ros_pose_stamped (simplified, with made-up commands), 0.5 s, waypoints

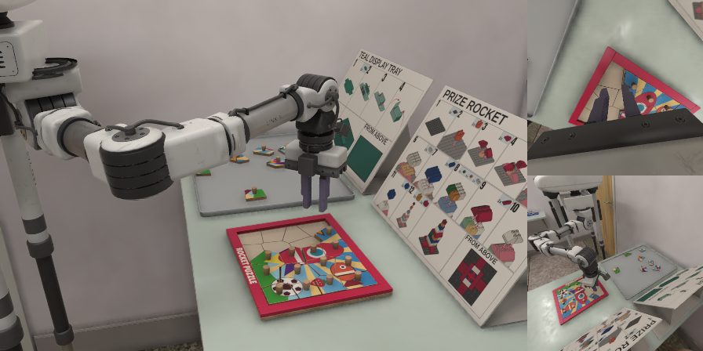R 733 -141 70, 1 -1 -100, 75 -66 1, 24. Base. Camera 472 -994 526, 17 90 -41, 98 -19 -2
pose: {position: {x: 0.7331, y: -0.1411, z: 0.0696}, orientation: {x: 0.911, y: 0.413, z: 0.001, w: 0.005}}
gripper: {position: 0.0237}
base: {forward: 0.0000, left: 0.0000, turn_left: 0.000}

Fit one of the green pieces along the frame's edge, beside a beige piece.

pose: {position: {x: 0.6333, y: 0.0434, z: 0.0727}, orientation: {x: 0.820, y: 0.572, z: 0.004, w: 0.001}}
base: {forward: 0.0000, left: -0.0001, turn_left: 0.000}
